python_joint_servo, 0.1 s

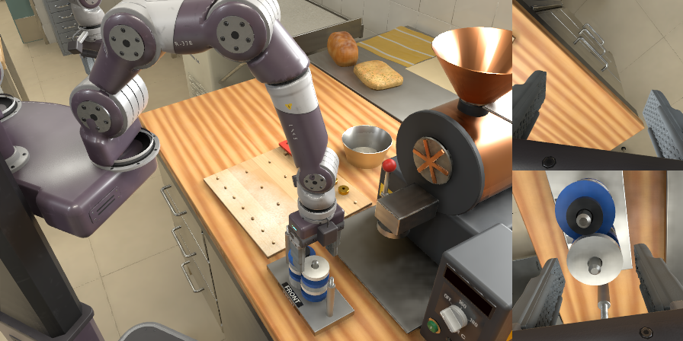R joints 78 35 36 92 0 16 47, 136 -545 140, 0 0 -100, 82 -58 0, 68. L joints -18 4 24 120 0 32 18, 335 99 316, 0 0 -100, 0 100 0, 94. Torso joints 930. Base. Camera -426 -744 847, 68 38 -63, 44 -89 -7
right.servo_j([1.362, 0.619, 0.634, 1.605, 0.001, 0.285, 0.826])
right.gripper.move(0.068)
left.servo_j([-0.308, 0.072, 0.415, 2.101, 0.000, 0.555, 0.308])
left.gripper.move(0.094)
torso.move(0.930)
base.move(0.000, 0.000, 0.000)

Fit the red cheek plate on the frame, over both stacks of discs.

right.servo_j([1.253, 0.545, 0.629, 1.661, 0.004, 0.312, 0.931])
left.servo_j([-0.307, 0.073, 0.415, 2.100, 0.001, 0.555, 0.306])
